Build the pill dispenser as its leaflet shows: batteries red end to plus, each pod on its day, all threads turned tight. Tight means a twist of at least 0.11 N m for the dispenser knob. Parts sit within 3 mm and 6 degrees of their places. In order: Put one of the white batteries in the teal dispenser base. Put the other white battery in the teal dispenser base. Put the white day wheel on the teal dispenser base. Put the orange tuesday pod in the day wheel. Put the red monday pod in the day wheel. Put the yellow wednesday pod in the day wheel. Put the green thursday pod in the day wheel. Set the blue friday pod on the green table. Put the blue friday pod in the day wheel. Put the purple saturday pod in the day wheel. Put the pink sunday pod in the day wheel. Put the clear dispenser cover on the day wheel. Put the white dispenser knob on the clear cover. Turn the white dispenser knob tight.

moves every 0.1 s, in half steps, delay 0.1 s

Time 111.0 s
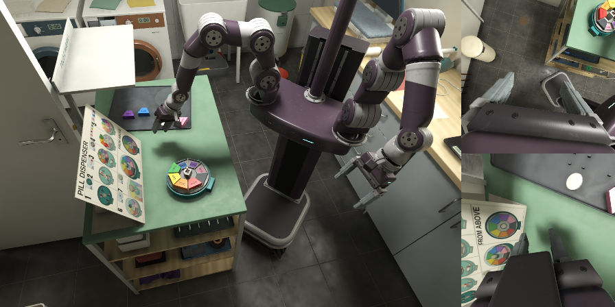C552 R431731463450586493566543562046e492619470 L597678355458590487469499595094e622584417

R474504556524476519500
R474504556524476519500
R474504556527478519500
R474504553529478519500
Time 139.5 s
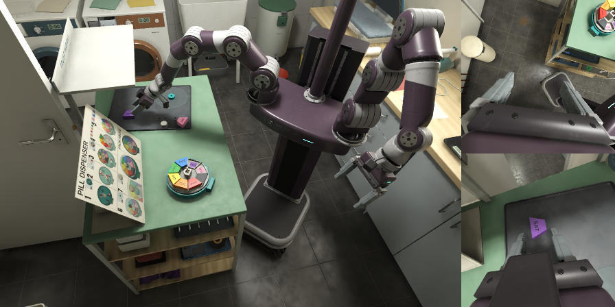C552 R394740502429570495493499600052e475643494 L597678356458590487469499595094e622584417

R458506498498496501500
R458516498
R468524500500498500500
R484524500
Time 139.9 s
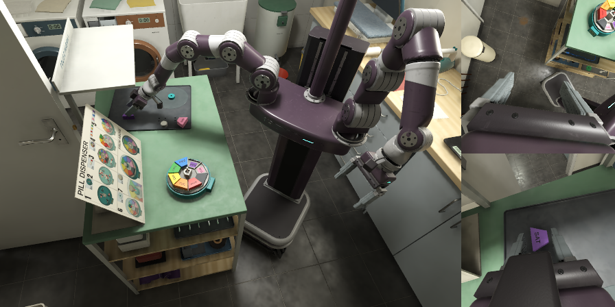C552 R386742501429570494491500600052e470648494 L597678356458590487469499595094e622584417

R496518500
R502508499
hold
hold
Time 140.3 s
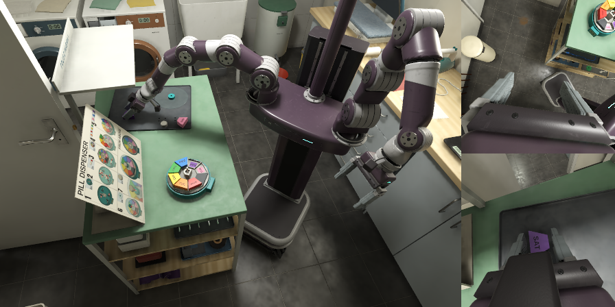C552 R383747501429570493491500600052e469653494 L597678355458590487469499595094e622584417

hold
R501498502500500500460
R503498501500500500460
R503498501500500500460
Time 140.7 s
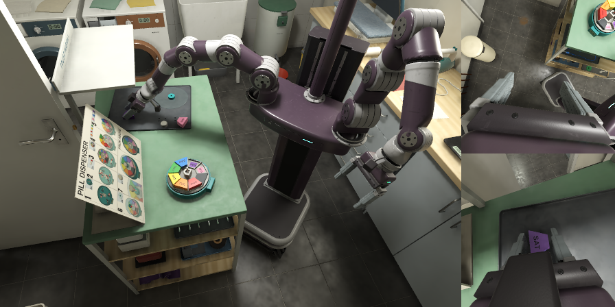C552 R383747501429570493491500600038e469653494 L597678356458590487469499595094e622584417

R502498499500500500490
R502498499500500500490
R502498499500500500490
hold
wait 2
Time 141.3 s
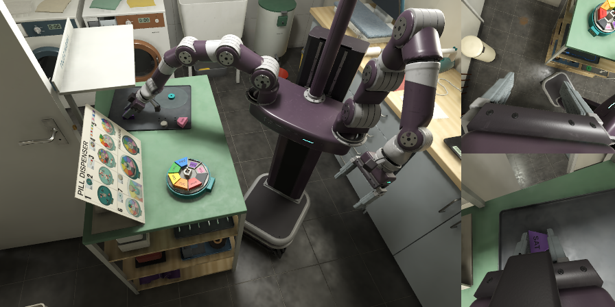C552 R383747501429570493491500600037e469653494 L597678356458590487469499595094e622584417

hold
R503484501
R506470499500498500500
R515458490500490500500
R527454478500482500500
R541462466498472501500
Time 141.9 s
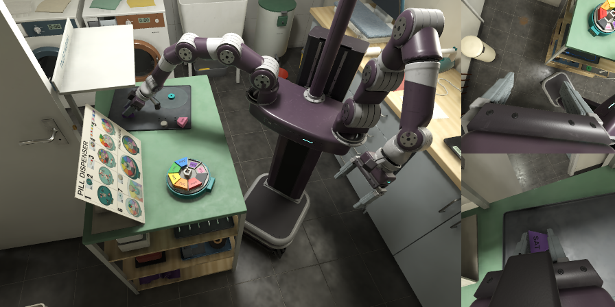C552 R385741500430570490486500599037e470646494 L597678356458590487469499595094e622584417

R550474459498464501500
R554484454500460500500
R554486454499460498500
R554488454499460498500
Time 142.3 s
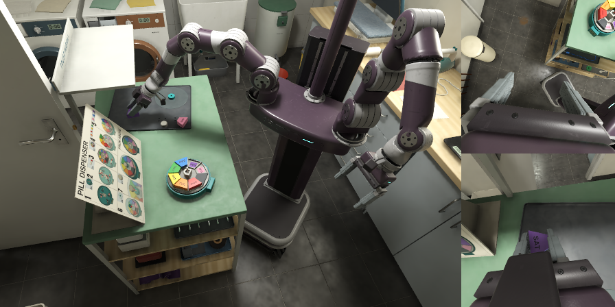C552 R393736492433570476466500594037e472640495 L597678356458590487469499595094e622584417

R553488455500460500500
R553490455500460500500
R553490455497460499500
R553492455497460499500
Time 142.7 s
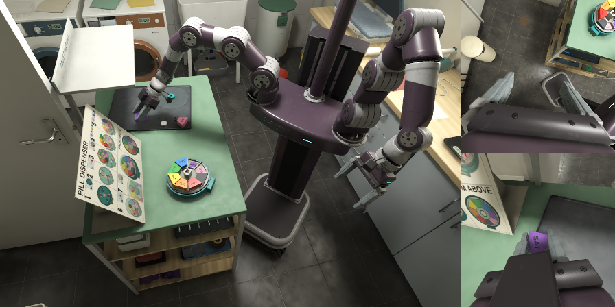C552 R405734482444570457439499579037e474635496 L597678356458590487469499595094e622584417

R554494457500460500500
R552494458500460500500
R551492456500460500500
R551492456499460498500
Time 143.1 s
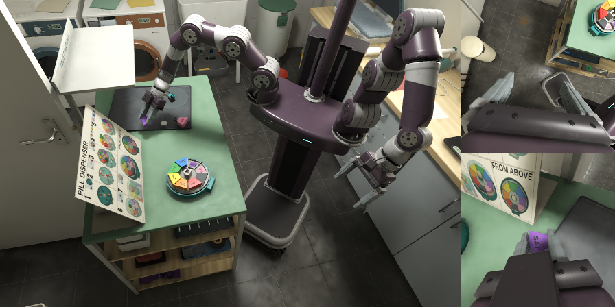C552 R415733473458570443419500559037e475633496 L597678356458590487469499595094e622584417

R550490459499460498500
R550492459500458500500
R550492459500458500500
R548492459500460500500
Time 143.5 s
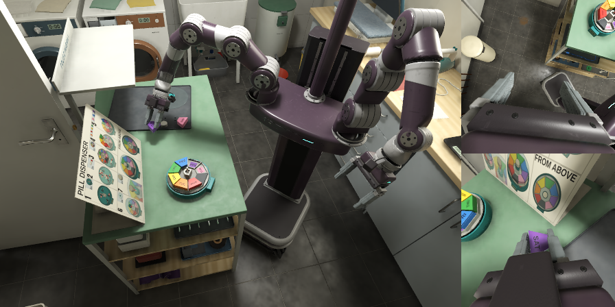C552 R424732465474571434407500537037e475632494 L597678356458590487469499595094e622584417

R549492461500460500500
R549492461499460498500
R548492462499460498500
R546494463500460500500
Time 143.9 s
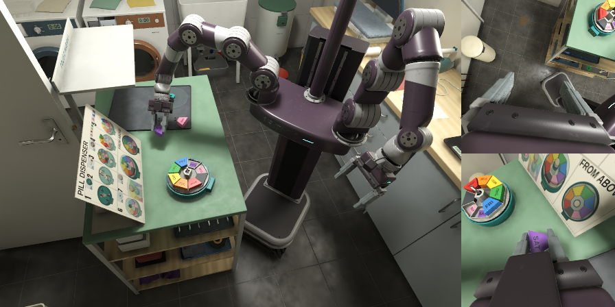C552 R433730457493571430400500510037e474631491 L597678356458590487469499595094e622584417

R546494463500460500500
R546492463500462500500
R546492463500462500500
R547492465500462500500
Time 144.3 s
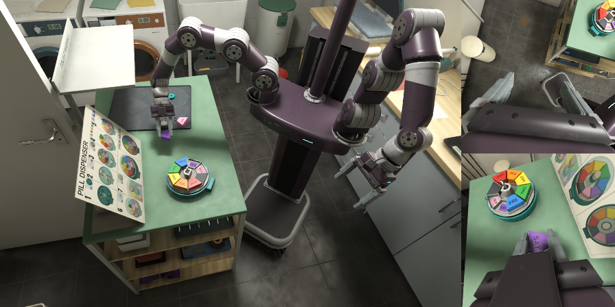C552 R442729449513571431402500482037e473630485 L597678355458590487469499595094e622584417

R545494466499460498500
R543492467500460500500
R542492465500462500500
R542492468500462500500
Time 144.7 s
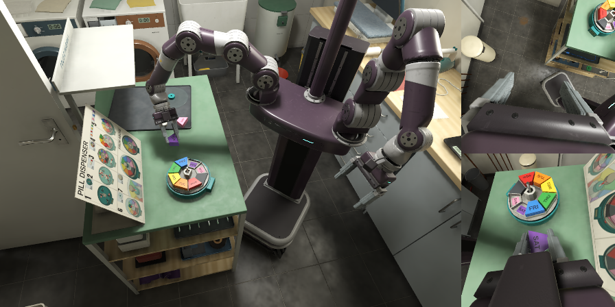C552 R452728441534571438413500451037e473630476 L597678355458590487469499595094e622584417

R542494468500462500500
R542494468498462501500
R542496468499462498500
R543496470500462500500
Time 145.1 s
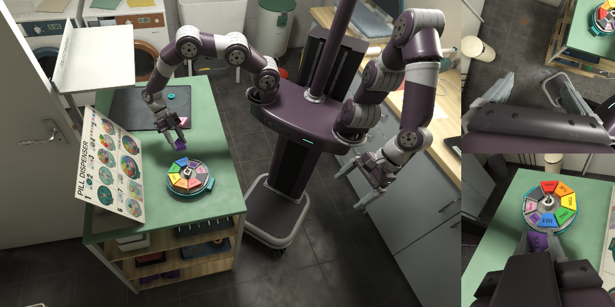C552 R461727434549571450429499429037e473631467 L597678355458590487469499595094e622584417

R541496471500462500500
R540496469500462500500
R538498470500462500500
R537500472500464500500
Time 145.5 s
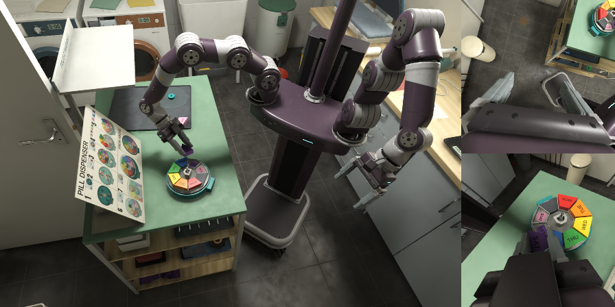C552 R469727427562571466452500412037e475631457 L597678355458590487469499595094e622584417

R532504475500468500500
R525508484498478501500
R516510491497488499500
R508506498
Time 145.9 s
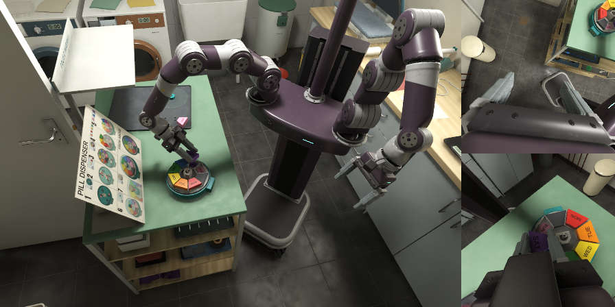C552 R474728422567571478470500405037e476633451 L597678355458590487469499595094e622584417

R504502500500498500500
hold
hold
hold
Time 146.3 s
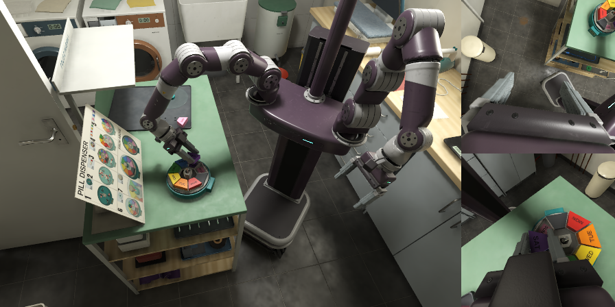C552 R475729422568571480472499404037e476634450 L597678355458590487469499595094e622584417

hold
R501498502
R499498503
hold
hold
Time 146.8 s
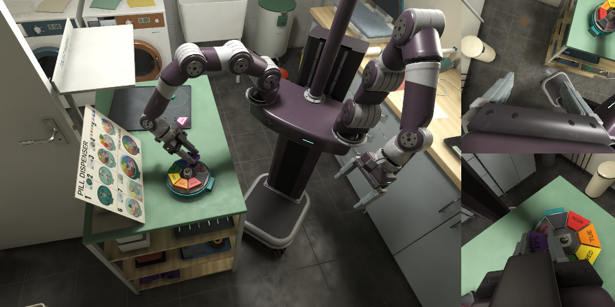C552 R475729422568571480472499404037e476634450 L597678355458590487469499595094e622584417

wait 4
R503506501
R504512500501500497500
R504518498
R502520499
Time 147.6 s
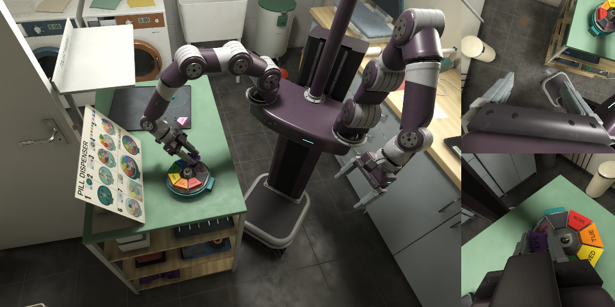C552 R475731422568570480472500404037e475636450 L597678355458590487469499595094e622584417

R503518501
R503512501
R503510501
R501510502
